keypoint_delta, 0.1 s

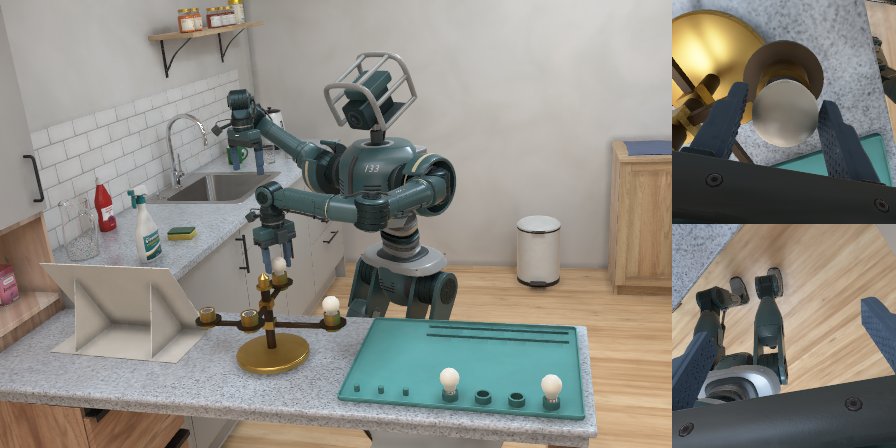R -311 483 2050, 0 100 0, -69 0 72, 110. L -223 705 1788, 0 100 1, 79 0 62, 53. Base. Camera 920, -3 32 95, 100 9 0

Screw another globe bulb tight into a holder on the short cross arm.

R500500500 L500500500469500522531500476 B500500500
